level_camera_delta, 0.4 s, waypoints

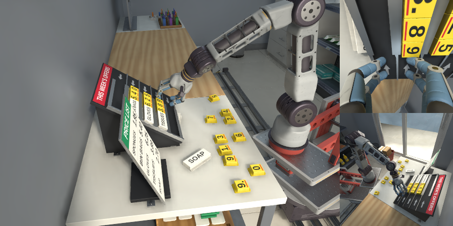R -38 543 953, -57 77 28, -81 -58 -9, 44, tips 18 -30 146, 18 30 147, -18 29 146, -18 -29 146. Base. Camera 629, -2 55 84, 100 4 0

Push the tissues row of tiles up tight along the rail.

R501500492499501499499i500501500m500500500r500500500 B500500500
